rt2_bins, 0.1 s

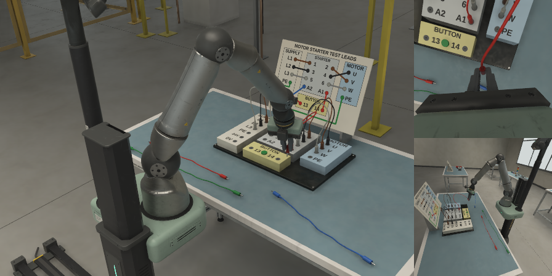R 499 -124 991, 28 9 -96, 35 -94 1, 12. Base. Camera -710 -1002 1888, 60 63 -49, 70 -71 -7

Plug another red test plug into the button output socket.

0 128 140 126 132 115 123 255 128 128 128
